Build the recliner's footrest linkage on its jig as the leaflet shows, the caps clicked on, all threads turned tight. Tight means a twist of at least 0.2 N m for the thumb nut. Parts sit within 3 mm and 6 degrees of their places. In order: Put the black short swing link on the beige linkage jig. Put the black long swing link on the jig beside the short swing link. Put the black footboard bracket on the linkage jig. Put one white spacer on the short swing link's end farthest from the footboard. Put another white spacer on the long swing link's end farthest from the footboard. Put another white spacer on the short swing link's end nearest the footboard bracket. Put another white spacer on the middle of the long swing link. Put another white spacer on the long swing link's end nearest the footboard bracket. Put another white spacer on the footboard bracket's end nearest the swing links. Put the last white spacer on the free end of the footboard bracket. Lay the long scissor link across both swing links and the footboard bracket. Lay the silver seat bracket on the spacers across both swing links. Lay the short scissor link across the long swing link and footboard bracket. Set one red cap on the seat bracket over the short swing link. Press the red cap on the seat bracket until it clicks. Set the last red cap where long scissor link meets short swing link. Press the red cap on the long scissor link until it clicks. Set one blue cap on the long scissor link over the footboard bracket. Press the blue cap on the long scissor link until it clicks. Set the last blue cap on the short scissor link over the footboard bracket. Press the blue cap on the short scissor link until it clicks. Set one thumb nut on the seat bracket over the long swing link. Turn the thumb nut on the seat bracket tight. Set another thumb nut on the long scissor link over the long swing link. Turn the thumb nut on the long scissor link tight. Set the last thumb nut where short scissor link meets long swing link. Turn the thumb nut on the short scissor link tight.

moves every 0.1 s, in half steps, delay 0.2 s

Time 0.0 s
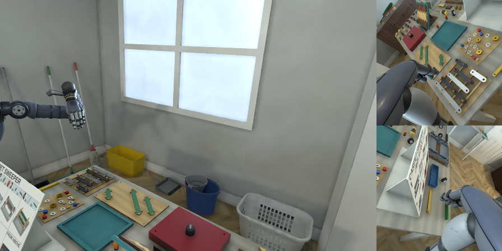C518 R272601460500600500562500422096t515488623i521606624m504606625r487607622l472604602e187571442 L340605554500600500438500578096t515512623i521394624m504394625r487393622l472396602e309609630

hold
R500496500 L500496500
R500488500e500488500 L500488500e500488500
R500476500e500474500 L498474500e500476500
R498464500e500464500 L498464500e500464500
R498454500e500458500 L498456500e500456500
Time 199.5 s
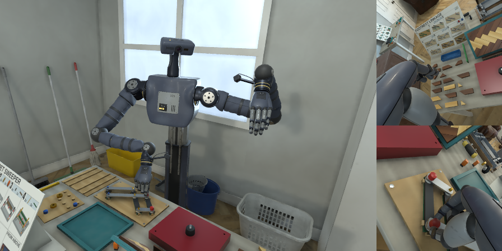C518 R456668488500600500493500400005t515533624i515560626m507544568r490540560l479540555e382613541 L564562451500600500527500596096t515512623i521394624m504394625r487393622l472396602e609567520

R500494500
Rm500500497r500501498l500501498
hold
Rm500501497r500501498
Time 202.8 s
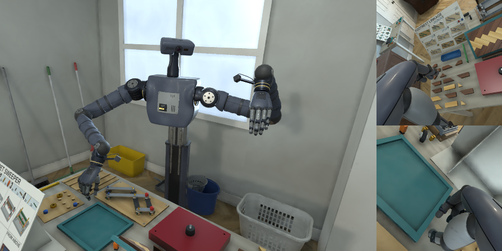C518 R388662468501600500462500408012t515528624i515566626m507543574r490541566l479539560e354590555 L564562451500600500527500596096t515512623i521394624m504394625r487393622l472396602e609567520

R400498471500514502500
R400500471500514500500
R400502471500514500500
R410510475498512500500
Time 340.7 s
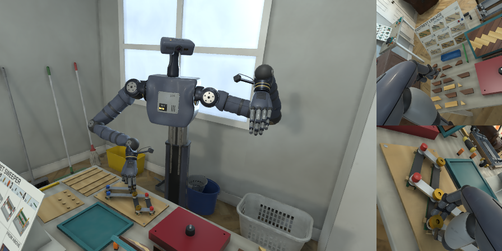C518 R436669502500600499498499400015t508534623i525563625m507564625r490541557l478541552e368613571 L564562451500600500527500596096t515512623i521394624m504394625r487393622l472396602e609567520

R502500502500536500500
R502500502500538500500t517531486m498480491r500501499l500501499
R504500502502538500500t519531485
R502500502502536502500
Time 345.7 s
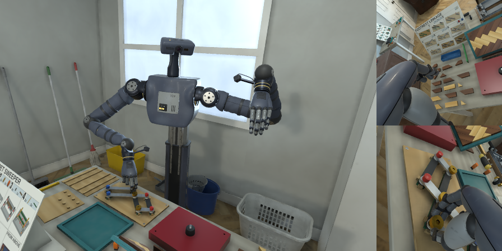C518 R436669502500600500526500404017t512532623i524564625m506564625r491540561l479540555e362607569 L564562451500600500527500596096t515512623i521394624m504394625r487393622l472396602e609567520

R500500502500542502500r499501497l500501498
R502500502500540502500t511530486
R502500502500522500500t513530486l500501499
R500500502500506500500
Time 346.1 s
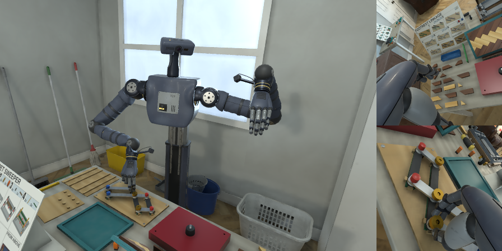C518 R436669502500600500497500400016t509533623i523563625m507564625r490541558l479540552e370615571 L564562451500600500527500596096t515512623i521394624m504394625r487393622l472396602e609567520

Rt516531486i498484494r500502499l500501499
hold
R502500502500506500500
R502500502500516500500t516531486e514510496
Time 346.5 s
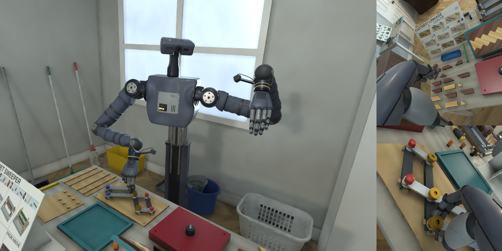C518 R436669502500600499491499400015t509533623i525563625m508564625r490542556l478541551e370615572 L564562451500600500527500596096t515512623i521394624m504394625r487393622l472396602e609567520

R502500502502524500500
R504500502502528500500t517531485i496483494
R504500502500526500500
Rt520531485m497481491
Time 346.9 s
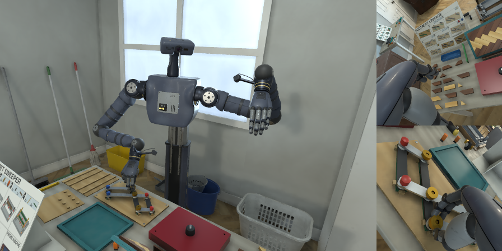C518 R436669502500600500476500403015t508533623i525562624m508565625r490543556l478542551e374618571 L564562451500600500527500596096t515512623i521394624m504394625r487393622l472396602e609567520

hold
Rt522531485
hold
R502500502502504500500t514520493i497490497m499487495
Rt503503499i499498499m500498499
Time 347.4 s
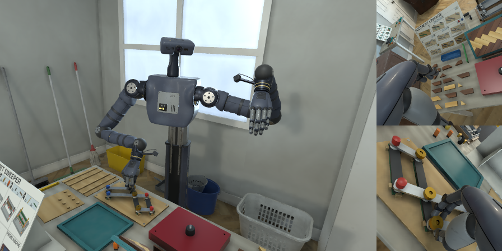C518 R436669502500600499472499404015t507533622i525562625m506566626r490543556l478542551e375620572 L564562451500600500527500596096t515512623i521394624m504394625r487393622l472396602e609567520

Rt500499500i500501500m500501500
Rt501497500i500502500m500503500
Rt501496500i500503500m500504500
Rt502492501i500506500m500506500r500499501l500499501
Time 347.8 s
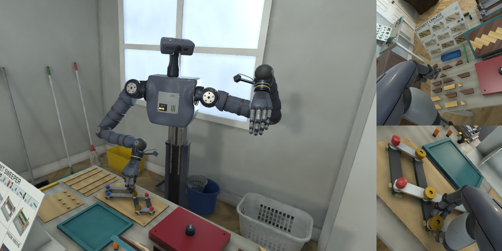C518 R437669502500600500470500405019t506532622i525564625m506568626r490543556l478542551e376620571 L564562451500600500527500596096t515512623i521394624m504394625r487393622l472396602e609567520

Rt505492501i499507500r500499504l501498503
Rt506495501i499505500m500501499l501498505
R500494500t506498501i499501500r500499507l500499503
R500482500m500498500r500499505l500500502
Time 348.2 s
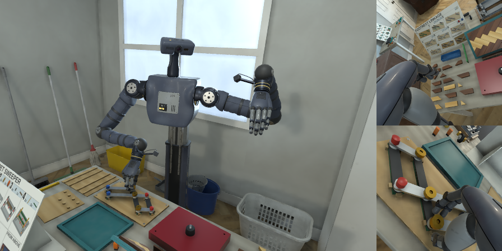C518 R437669502500600500470500405034t511523623i524571625m506573625r490542559l479540554e376620571 L564562451500600500527500596096t515512623i521394624m504394625r487393622l472396602e609567520

R498466500500502500500t502492501i500507501m500507501r500499505l500500502
R496446500500506500500t501486500i500513500m500513500r500500502
R494430500500512500500t501488500l500500502e502500480
R490420502500524500500r500500501l500500502e512504472
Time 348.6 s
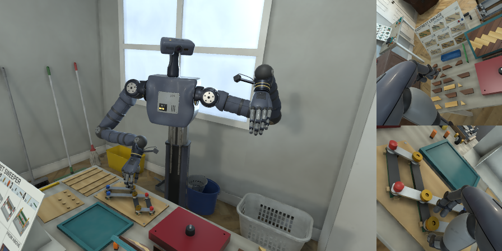C518 R436661502500600500468500405047t514516624i524578626m506578626r490540565l478539557e376620570 L564562451500600500527500596096t515512623i521394624m504394625r487393622l472396602e609567520

R484418504500530500500e520510470
R484424504500528500500e522510470
R486438504500522502500l501500501e528514478
R490458500500512502500e538522498
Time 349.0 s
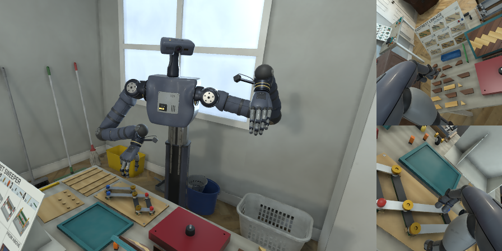C518 R433642503500600499448499414060t515509624i524584625m506585625r490540566l478539559e379621565 L564562451500600500527500596096t515512623i521394624m504394625r487393622l472396602e609567520

R494478500502506500500e538526514
R496492502e524516512
R498498502e508504504
hold
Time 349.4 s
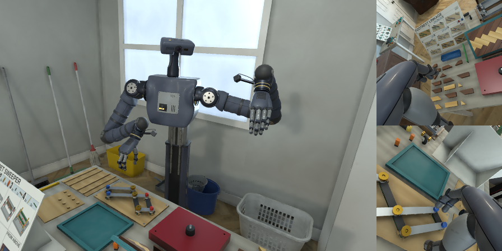C518 R432638503500600500445500417060t515509624i524584625m506585625r490540566l479539559e386625566 L564562451500600500527500596096t515512623i521394624m504394625r487393622l472396602e609567520

hold
hold
hold
hold
